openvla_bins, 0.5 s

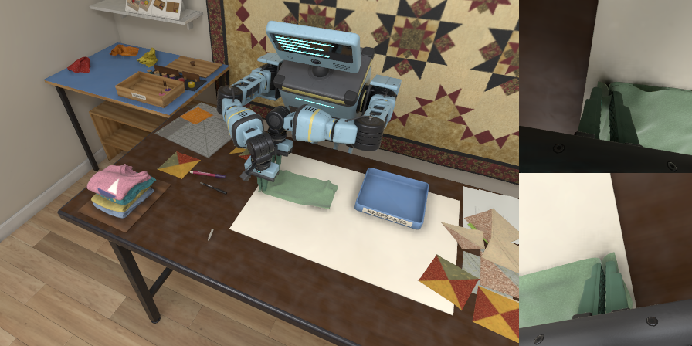R 13 49 1242, 5 67 74, -89 -30 33, 4. L 60 -23 1317, -3 84 54, 89 27 -36, 11. Base. Camera 900, -1 -74 -68

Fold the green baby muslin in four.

128 123 123 128 128 128 13 128 123 123 128 128 128 14 128 128 128
